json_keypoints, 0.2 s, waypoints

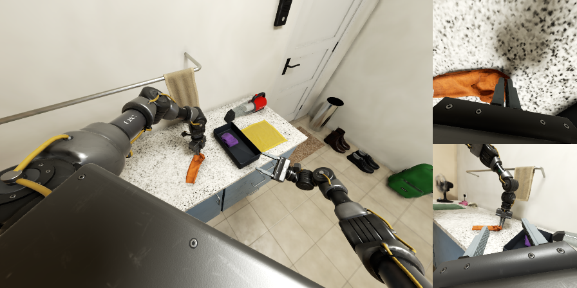R 539 -10 439, 0 100 9, 93 -3 38, 70. L 541 358 284, -9 2 -100, 99 -14 -9, 5. Base. Head 25 52. Camera 118 32 1040, 56 26 -79, 42 -91 0
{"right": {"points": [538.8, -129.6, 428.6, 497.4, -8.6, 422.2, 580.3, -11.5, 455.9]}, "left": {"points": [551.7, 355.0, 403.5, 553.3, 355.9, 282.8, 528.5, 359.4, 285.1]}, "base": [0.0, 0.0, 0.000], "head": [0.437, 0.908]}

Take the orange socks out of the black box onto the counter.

{"right": {"points": [539.2, -129.5, 428.5, 497.7, -8.5, 422.1, 580.6, -11.5, 455.7]}, "left": {"points": [552.1, 354.8, 403.2, 562.0, 354.6, 281.8, 520.5, 360.4, 285.7]}, "base": [0.0, 0.1, -0.001], "head": [0.435, 0.908]}
